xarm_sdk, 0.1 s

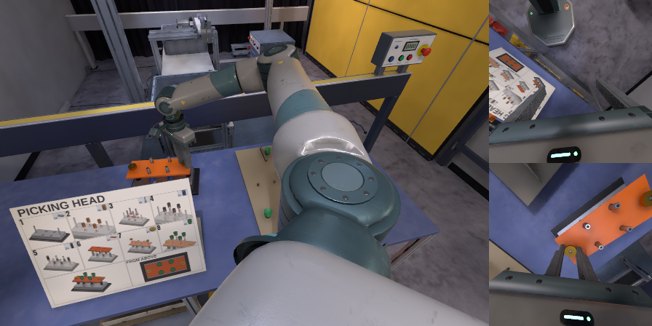R 578 -513 116, 0 0 -100, 98 -19 0, 29. L 498 155 366, 0 0 -100, 0 100 0, 128. Base. Head -62 45. Camera 94 -74 723, 33 -63 -70, -89 -46 0
right.set_servo_cartesian([577.5, -513.3, 115.9, -179.9, 0.0, 79.2])
right.set_gripper_position(191)
left.set_servo_cartesian([498.4, 154.8, 366.4, 179.9, -0.1, 180.0])
left.set_gripper_position(850)
base.move(0.0, 0.0, 0.0)
head.move(-62.4, 44.6)

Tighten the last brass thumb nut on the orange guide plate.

right.set_servo_cartesian([576.9, -513.9, 115.6, -179.8, 0.0, 45.1])
right.set_gripper_position(0)
left.set_servo_cartesian([498.2, 154.7, 366.6, 180.0, 0.0, 180.0])
